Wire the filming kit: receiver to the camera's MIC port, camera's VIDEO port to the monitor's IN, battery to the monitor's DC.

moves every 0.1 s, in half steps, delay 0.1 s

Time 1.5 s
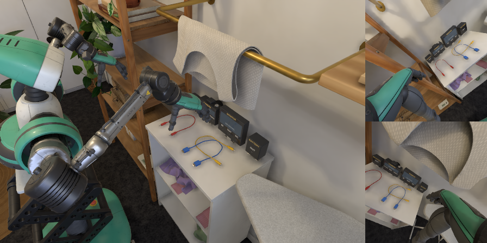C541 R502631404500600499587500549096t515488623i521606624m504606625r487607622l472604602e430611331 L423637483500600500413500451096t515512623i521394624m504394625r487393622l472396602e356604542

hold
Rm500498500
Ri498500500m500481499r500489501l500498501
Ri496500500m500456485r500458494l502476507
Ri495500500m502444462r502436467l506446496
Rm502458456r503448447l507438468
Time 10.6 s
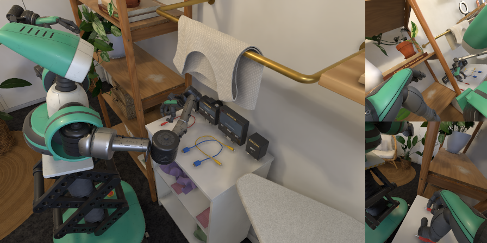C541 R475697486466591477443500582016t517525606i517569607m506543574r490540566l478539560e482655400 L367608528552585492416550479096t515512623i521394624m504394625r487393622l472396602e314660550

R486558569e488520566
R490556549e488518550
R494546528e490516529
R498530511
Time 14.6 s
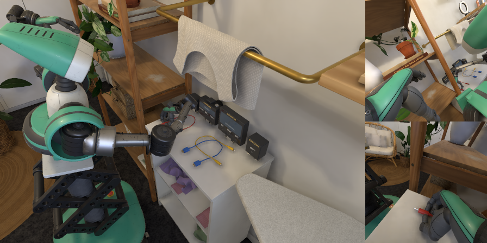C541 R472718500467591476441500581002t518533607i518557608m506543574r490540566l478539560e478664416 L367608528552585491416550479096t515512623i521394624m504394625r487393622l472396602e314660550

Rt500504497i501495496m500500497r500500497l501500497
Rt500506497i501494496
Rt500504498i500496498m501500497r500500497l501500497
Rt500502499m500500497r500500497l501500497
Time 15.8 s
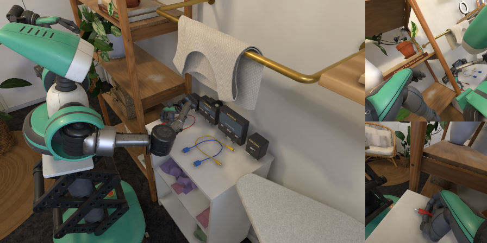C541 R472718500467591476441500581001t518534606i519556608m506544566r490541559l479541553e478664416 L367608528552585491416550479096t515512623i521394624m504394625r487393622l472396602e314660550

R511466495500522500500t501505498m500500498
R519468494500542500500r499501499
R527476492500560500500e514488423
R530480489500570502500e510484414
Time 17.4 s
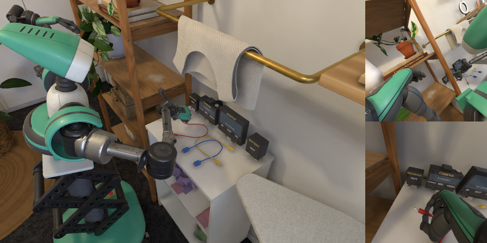C541 R495704495486591539595500533000t518534606i519555608m506545563r490543556l478541551e481654383 L367608528552585491416550479096t515512623i521394624m504394625r487393622l472396602e314660550

R522512487500578500500e505518562
R522514487498580500500e504522573
R522510489498580500500e499520578
R520514487496578501500e495522581
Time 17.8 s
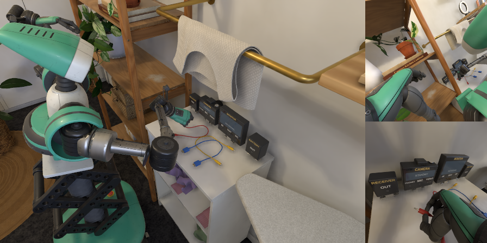C541 R500706492510591541597500476000t518534606i519555608m506545563r490543556l478541551e482657395 L367608528552585492416550479096t515512623i521394624m504394625r487393622l472396602e314660550

R520512489497574503500e490522578
R521512495498568502500e488520574
R525508501498554500500e485512565
R526506509498534500500t502509496i502492495l500501499
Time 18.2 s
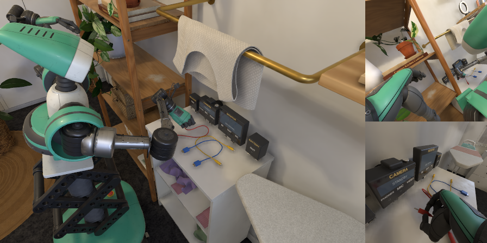C541 R506709490529591530570501429000t518534606i519555608m506545563r490543556l478541551e480661410 L367608528552585492416550479096t515512623i521394624m504394625r487393622l472396602e314660550

R523502511498518500500t501508496i501493496r500501499
R514502507t501505497i501495497
R509500504
hold
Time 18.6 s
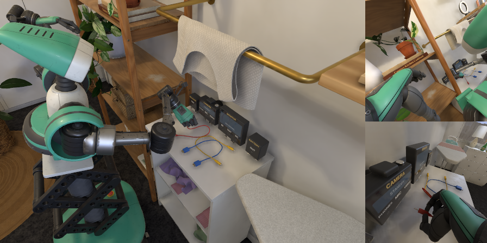C541 R511710492533592523557500418001t518534606i519555608m506545563r490543556l478542551e478662418 L367608528552585491416550479096t515512623i521394624m504394625r487393622l472396602e314660550

R500498500502500500500
hold
hold
hold
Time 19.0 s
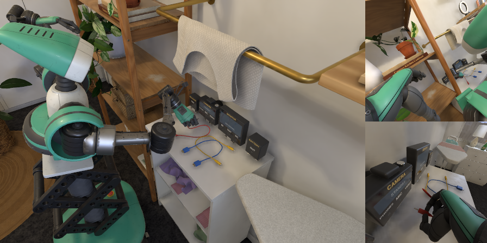C541 R511709492533591524557500418001t518534606i519555608m506545563r490543556l478542550e478662418 L367608528552585491416550479096t515512623i521394624m504394625r487393622l472396602e314660550

hold
hold
hold
hold
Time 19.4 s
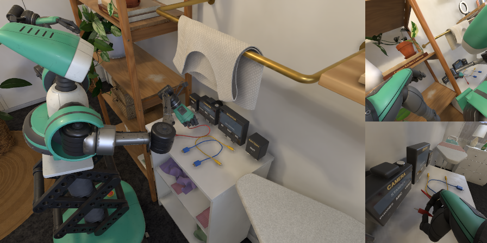C541 R511709492533591524557501418001t518534606i519555608m506545563r490543556l478542550e478662418 L367608528552585491416550479096t515512623i521394624m504394625r487393622l472396602e314660550

hold
hold
hold
hold
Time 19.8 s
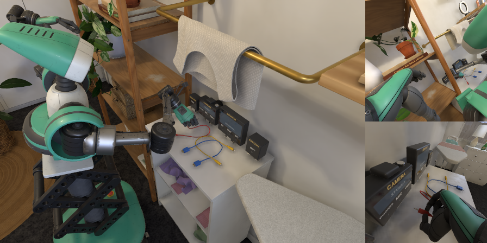C541 R511709492533591524557501418001t518534606i519555608m506545563r490543556l478542550e478662418 L367608528552585491416550479096t515512623i521394624m504394625r487393622l472396602e314660550

hold
hold
hold
hold
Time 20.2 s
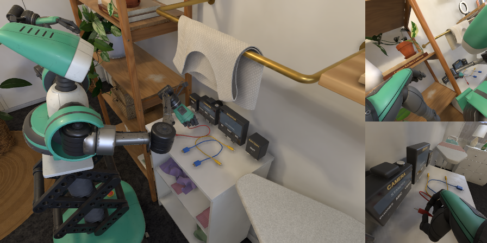C541 R511709492533591524557501418001t518534606i519555608m506545563r490543556l478542550e478662418 L367608528552585491416550479096t515512623i521394624m504394625r487393622l472396602e314660550

R509498504498500502500
R523498509
R534496517497500505500
R544494521497500505500
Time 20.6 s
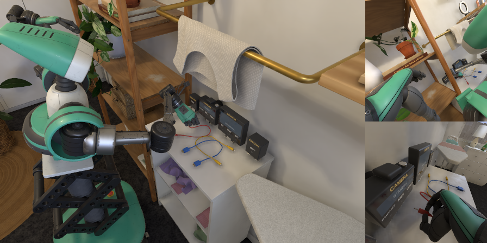C541 R514709493532592523557501418001t518534606i519555608m506545563r490543556l478542550e478662419 L367608528552585491416550479096t515512623i521394624m504394625r487393622l472396602e314660550

R533496519499500504500t500506497i501494496
R519498510t500507497i501492496
R507498503500500500500t500506497i501494496
Rt500505498i501494497
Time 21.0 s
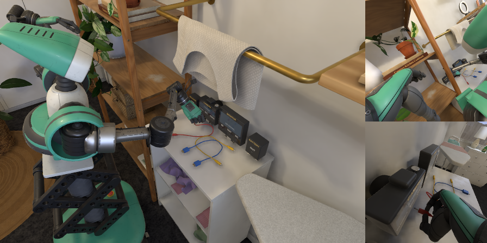C541 R520709497529593522557501418001t518534606i519555608m506545563r490543556l478542550e476660424 L367608528552585491416550479096t515512623i521394624m504394625r487393622l472396602e314660550

R500500500
hold
hold
hold
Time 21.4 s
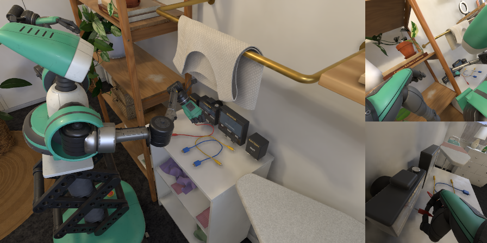C541 R521709497529593522557501418001t518534606i519555608m506545563r490543556l478542550e476660425 L367608528552585491416550479096t515512623i521394624m504394625r487393622l472396602e314660550

R500498500
R502498502
R507498505
R508500507
R507500505
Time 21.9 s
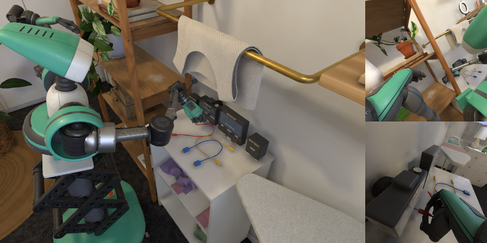C541 R522709497529593521557501418001t518534606i519555608m506545563r490543556l478542550e476660425 L367608528552585491416550479096t515512623i521394624m504394625r487393622l472396602e314660550

R507498503
R505498503
Rt501506497
Rt502507497i502492496
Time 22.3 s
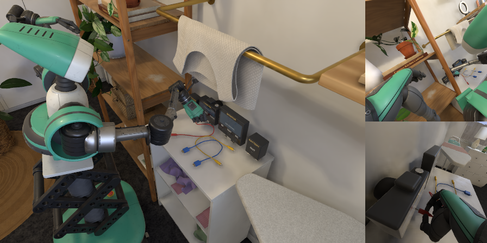C541 R523709498529593522557501418001t517534606i519555608m506545563r490543556l478542550e476660426 L367608528552585491416550479096t515512623i521394624m504394625r487393622l472396602e314660550

Rt502509496i502491495
Rt502512493i502488492r500500501l500499501
R501500504t503521487i504481485m500500501r500499501
R501500506t505528479i506474476
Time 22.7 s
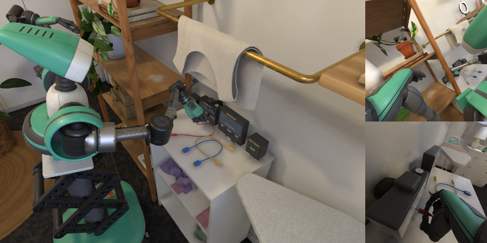C541 R523709498529593522557501418000t518535606i520555608m506545563r490543556l478542551e476660426 L367608528552585491416550479096t515512623i521394624m504394625r487393622l472396602e314660550

R502498508t505528479
R504498507t505529479i507473476m500500499
R508498508r500501499
R511498512
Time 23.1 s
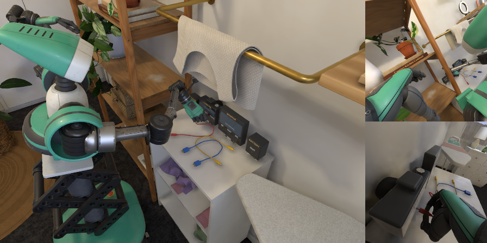C541 R523709499529593521557501418000t517536606i518556608m506545563r490542557l478541551e475660427 L367608528552585492416550479096t515512623i521394624m504394625r487393622l472396602e314660550

R511500512
R513498512
R513500513i508471474
R516500517
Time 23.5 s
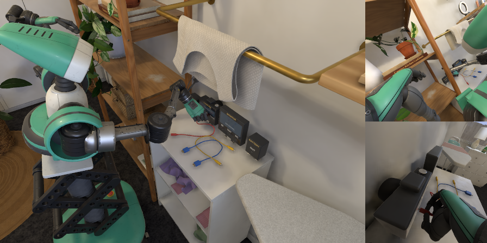C541 R524708500529593521557501418000t516538606i518557609m506545563r490543556l478541551e474659429 L367608528553585492416550479096t515512623i521394624m504394625r487393622l472396602e314660550

R516500519
R516500517
Ri507470476
hold
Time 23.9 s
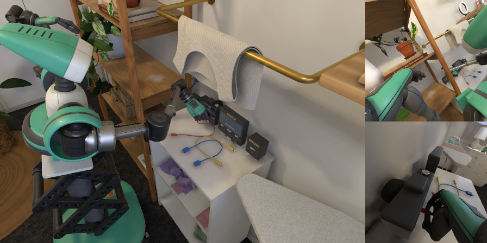C541 R525708501529593521556501417000t514539605i518559608m506545563r490543556l478541551e473659431 L367608527553585492416550479096t515512623i521394624m504394625r487393622l472396602e314660550

hold
R508502508e502490502
R503500503
R498500498
R495500497
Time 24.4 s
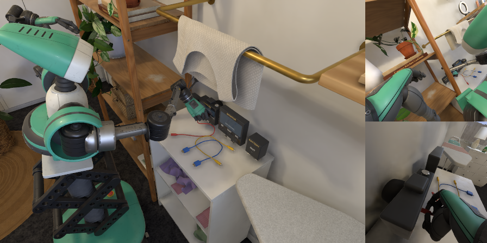C541 R525708501530593521557501418000t514539605i518559608m506545563r490543556l478541551e474658431 L367608528553585492416550479096t515512623i521394624m504394625r487393622l472396602e314660550

R495500497
hold
Rt505523483i506472479m500501499l500501499
Rt505521484i506474481
Rt503517488i504478486
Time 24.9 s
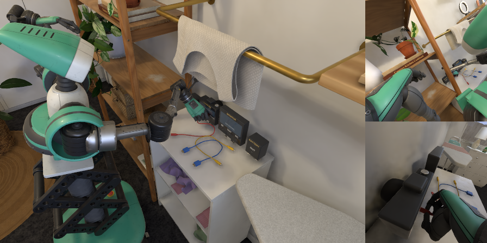C541 R525708501529593522557501418000t516538605i519558608m506545562r490543556l478542551e475658429 L368608528552585491416550479096t515512623i521394624m504394625r487393622l472396602e314660550

R500500502t501507496i501492496m500499501l500499500
R503502503t500500499i500501500m500499501l500499501
Rt500499500i500502500
Rt501499500i500502500
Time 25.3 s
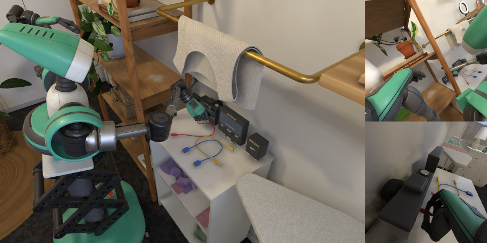C541 R525708501529593522557501418000t515537605i518558609m506545563r490543556l477542551e475658430 L367608528552585492416550479096t515512623i521394624m504394625r487393622l472396602e314660550

Rt501498500i500502500
Rt501494501i500505500m500500502r500499502l501500501
Rt501493501i499505499m500499506l500500503
Rt501495501i499503499r500498506l501498505
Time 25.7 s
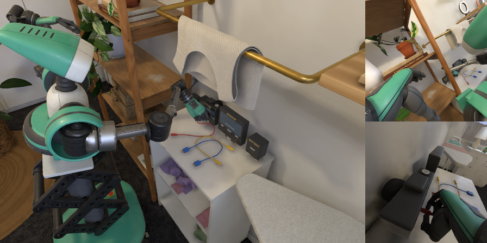C541 R525709501529593522557501418004t516534605i518562609m506545563r490543556l477541552e475658430 L367608528552585491416550479096t515512623i521394624m504394625r487393622l472396602e314660550

Rt501497500m500500506r500499503l501499503
R500496498t500495500i499504500m500500506r500498506l502498504
R497492497r500499505l501499503
R492480493i500503500m500500503
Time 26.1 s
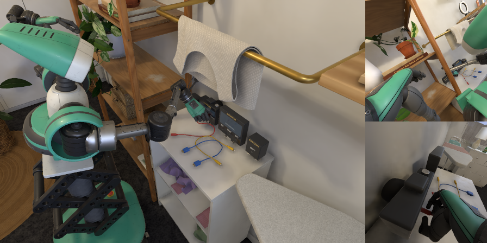C541 R525709501529593522557501418011t517528606i517566608m506544571r490541561l478540556e475658430 L367608528552585491416550479096t515512623i521394624m504394625r487393622l472396602e314660550

R485470489l500500502
R471464480500498500500m500500501
R459464472500492500500r500500501
R456472469498476500500
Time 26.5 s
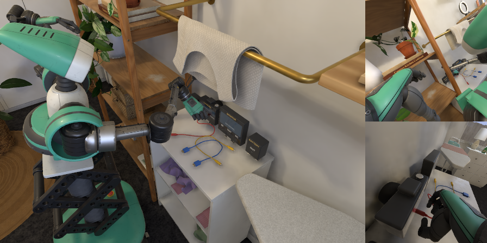C541 R521703498529593522558501418016t517525606i517569608m506544574r490540565l479539559e477657426 L367608528552585491416550479096t515512623i521394624m504394625r487393622l472396602e314660550

R456484469498460500500e522492423
R463496473498442502500e519490410
R471502478498430502500e514492403
R473506481498424500500e507494400
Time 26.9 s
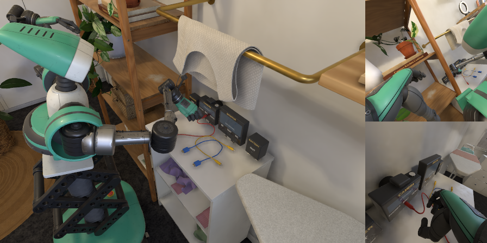C541 R513699493524593527574500433016t517525606i517569608m506544574r490540566l479539559e481656410 L367608528552585491416550479096t515512623i521394624m504394625r487393622l472396602e314660550

R473508481498422500500e501492402
R476506483498422500500e494492405
R476508483498422500500e487492415
R474508485498422500500e485492421
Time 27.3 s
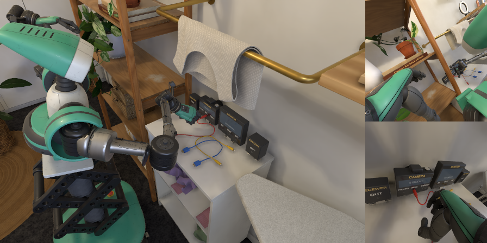C541 R506701489506594534599500483016t517525606i517569608m506544574r490540566l479539559e482654389 L367608528552585491416550479096t515512623i521394624m504394625r487393622l472396602e314660550

R474508485498422500500e483492432
R476510485498422500500e484490444
R476510485500422498500
R476512485500422498500
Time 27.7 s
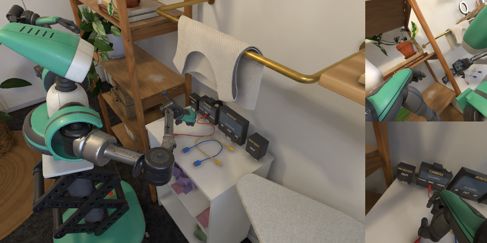C541 R500703485486595529591501541016t517525606i517569608m506544574r490540566l479539559e478652374 L367608528552585491416550479096t515512623i521394624m504394625r487393622l472396602e314660550

R477510487500422498500
R475510487500422500500
R475512487500422500500
R475516489500426498500
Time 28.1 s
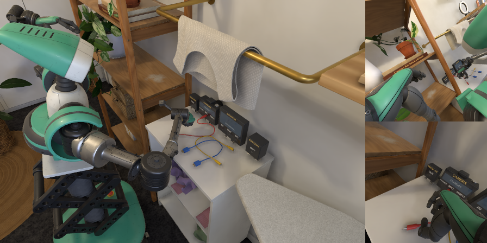C541 R493706481473595515547500588016t517525606i517569608m506544574r490540566l479539559e477652370 L367608528552585491416550479096t515512623i521394624m504394625r487393622l472396602e314660550

R476520491500434498500
R482526492500450498500
R491530496500470500500
R495524497500486500500
